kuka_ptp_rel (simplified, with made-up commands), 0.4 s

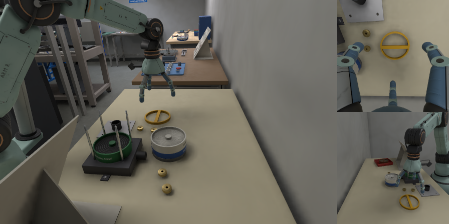R joints -38 21 82 -7 70 -13, 412 316 127, -2 -1 -100, 59 81 -2, 140, tips 0 -78 147, 68 39 147, -68 39 147. Torso joints 168. Base. Camera 500 -430 431, -4 88 -47, 100 2 -5

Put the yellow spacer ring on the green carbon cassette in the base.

PTP_REL {A1 0.40, A2 4.95, A3 3.84, A4 -0.72, A5 -8.78, A6 0.90}
GRIP(139.1)
